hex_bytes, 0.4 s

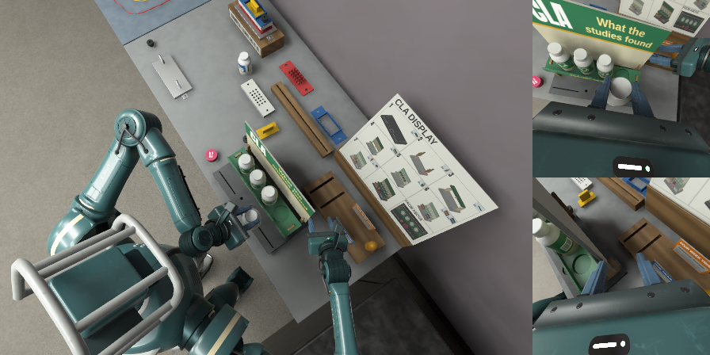R 167 1002 141, -6 68 73, 100 1 8, 52. L -51 878 141, 57 72 40, 58 0 -82, 35. Base. Camera 2005, -1 96 28, 100 1 0

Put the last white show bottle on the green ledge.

80080080080080080086486397E8BC5627EEA94FFD800800800
